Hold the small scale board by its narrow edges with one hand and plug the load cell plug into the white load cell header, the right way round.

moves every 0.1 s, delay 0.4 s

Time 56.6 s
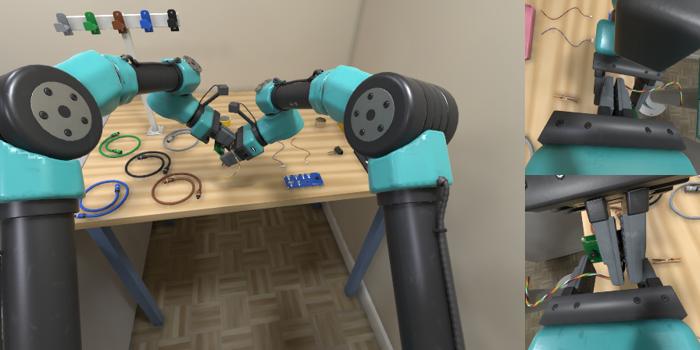C542 R473622407416554497496499600059 L479612410574567503505499400004

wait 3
L500500500500500500510
L500500500500500500505
hold
hold
L499498500
L497495499
L494490499
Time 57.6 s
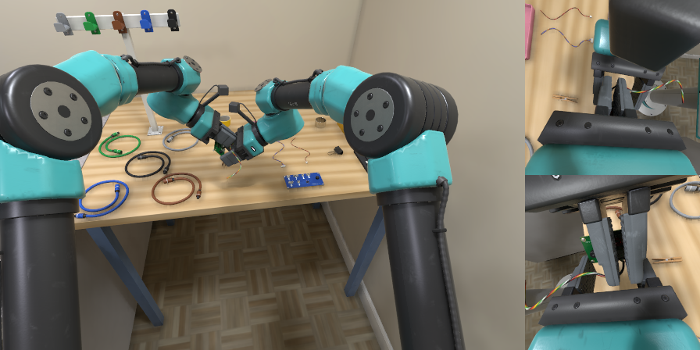C542 R473622407416554497496499600059 L479612410574567503505499400007

L491485498
L487480498500500500514
L481475497
L476477498500500500527
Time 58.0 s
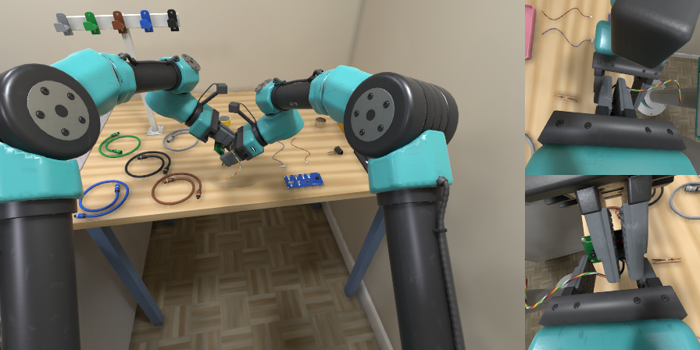C542 R473622407416554497496499600059 L478611410574567503505499400007

L474483498
L480491499
L491495499
hold
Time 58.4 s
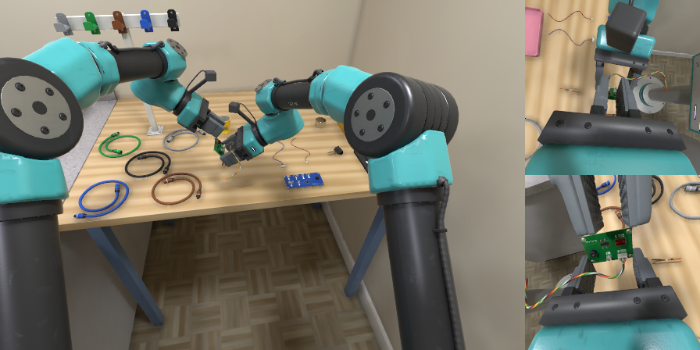C542 R473622407416554497496499600059 L472602409574567503505499400016

L500500500
hold
hold
R503502501500499495500
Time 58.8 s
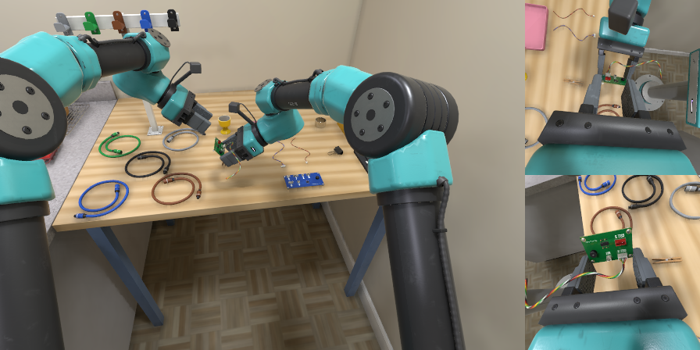C542 R473622407416554497496499600059 L464597408574567503505499400034

R507504501500498489500
R509504500501498485500
R511505501501498483500
R512506502501497482500
R513507502501496482500
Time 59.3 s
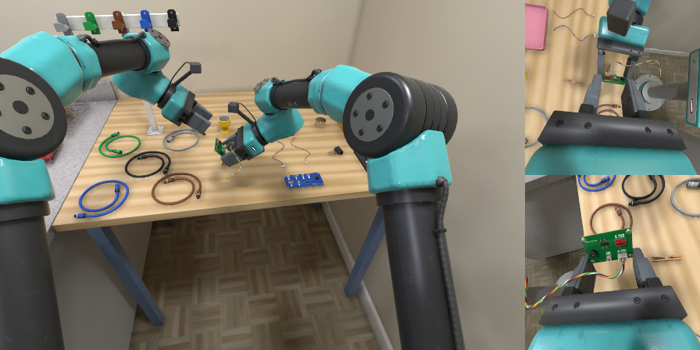C542 R474622407419559496495499600059 L464597409574567503505499400034

R515507502502496482500
R516507502502496482500
R518508503502496482500
R519510503503496482500
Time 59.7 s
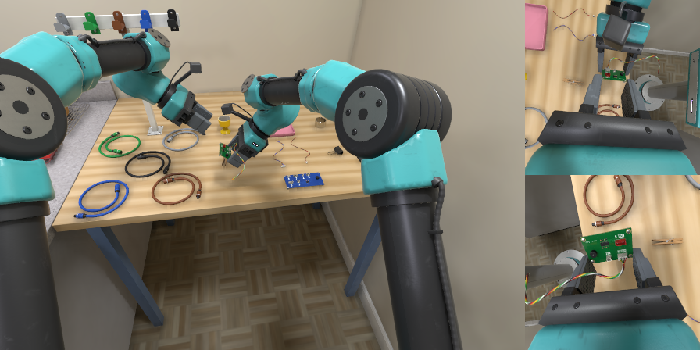C542 R479624408437577494491500600059 L464597409574567503505499400034

R520512503503495482500
R522513503503495483500
R524517505504494483500
R525523505504492484500
